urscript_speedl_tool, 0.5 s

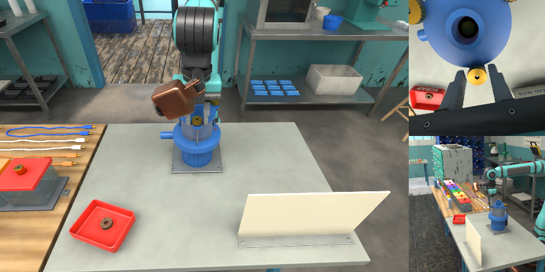R -12 363 475, 0 100 0, 100 0 7, 35. Camera 582, 1 66 75, 100 -2 0

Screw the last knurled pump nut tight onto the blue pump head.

speedl(in_tool([0.000, 0.002, 0.000, -0.01, 0.00, -2.08]), a=5)
rq_move(174)
